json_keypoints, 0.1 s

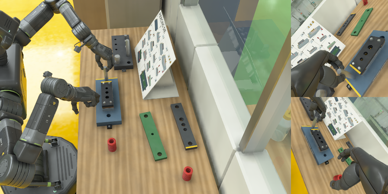R 366 -275 221, 0 0 -100, 91 42 0, 68, tips 15 5 125, 24 88 125, 6 88 125, -10 40 66, -21 39 59. L 495 30 137, 1 0 -100, -87 50 -1, 11, tips 16 -32 124, 24 -59 125, 6 -57 125, -10 -43 56, -22 -41 51. Base. Camera 384 -1108 1163, 19 65 -74, 97 -26 1
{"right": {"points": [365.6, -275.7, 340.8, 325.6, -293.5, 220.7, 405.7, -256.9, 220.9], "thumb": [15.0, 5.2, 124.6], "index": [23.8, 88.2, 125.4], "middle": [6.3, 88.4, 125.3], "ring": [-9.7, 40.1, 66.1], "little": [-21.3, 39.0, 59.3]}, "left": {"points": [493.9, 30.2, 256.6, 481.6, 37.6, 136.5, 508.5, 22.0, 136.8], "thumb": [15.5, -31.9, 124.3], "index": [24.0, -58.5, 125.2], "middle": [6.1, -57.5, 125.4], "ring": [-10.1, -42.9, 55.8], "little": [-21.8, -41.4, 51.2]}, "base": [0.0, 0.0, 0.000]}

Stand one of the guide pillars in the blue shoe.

{"right": {"points": [340.2, -307.9, 349.5, 298.8, -322.8, 229.5, 381.4, -291.8, 229.6], "thumb": [14.9, 5.5, 124.6], "index": [23.8, 87.9, 125.4], "middle": [6.3, 88.7, 125.5], "ring": [-9.7, 40.2, 65.6], "little": [-20.9, 38.9, 59.1]}, "left": {"points": [494.0, 30.1, 269.5, 486.4, 34.8, 149.4, 503.7, 24.8, 149.6], "thumb": [15.5, -30.9, 124.3], "index": [24.0, -59.5, 125.2], "middle": [6.1, -58.5, 125.5], "ring": [-10.2, -43.2, 55.5], "little": [-21.4, -41.4, 51.2]}}
